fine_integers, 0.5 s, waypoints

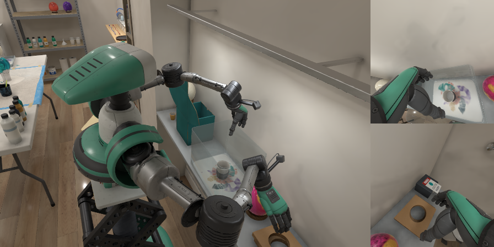R 456 -409 183, 21 6 -98, 6 -100 -5, 86, tips 15 -4 125, 21 98 126, 4 97 125, -13 98 122, -28 96 106. L 504 -71 333, -11 -3 -99, -89 -45 11, 89, tips 15 5 124, 21 -98 125, 4 -98 125, -12 -99 121, -28 -98 105. Base. Camera -85 -767 936, 37 75 -55, 90 -43 2
45602,-40915,18323,-30701,-865,-3307,8594,1458,-358,12451,2118,9756,12576,380,9716,12533,-1257,9778,12184,-2765,9560,10630,50376,-7063,33321,26001,-16029,-1188,8861,1540,534,12430,2122,-9826,12543,395,-9828,12544,-1244,-9885,12141,-2790,-9845,10547,0,0,0

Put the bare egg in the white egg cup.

45356,-40648,18582,-30728,-871,-3354,8618,1462,-349,12453,2113,9751,12578,385,9689,12527,-1250,9744,12175,-2758,9565,10626,50096,-6768,33455,25990,-16030,-1123,8879,1546,526,12433,2117,-9843,12540,400,-9901,12536,-1239,-9903,12139,-2789,-9883,10528,-6182,6365,321
